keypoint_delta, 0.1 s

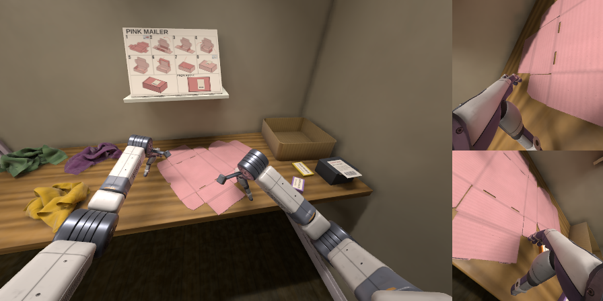R 78 482 445, 22 97 0, -30 7 95, 96, tips 15 -12 123, 21 106 124, 4 107 125, -12 107 121, -28 103 103. L -378 498 606, -32 95 -2, -4 -3 -100, 96, tips 15 36 106, 21 -129 107, 4 -130 108, -13 -131 104, -30 -123 86. Base. Camera 1338, 0 55 83, 100 0 0

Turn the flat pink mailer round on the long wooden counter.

R499506500t500500500i500500500m500500500r500500500l500502500 L500506500t500500500i500500500m500500501r500500500l500498497 B500500500
